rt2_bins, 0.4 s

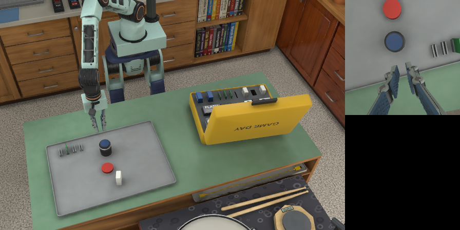R 552 -297 992, 7 1 -100, -2 -100 -1, 18. Base. Camera 1693 -384 2294, -63 24 -74, 33 94 2

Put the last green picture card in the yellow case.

0 129 54 124 128 126 131 222 128 128 128
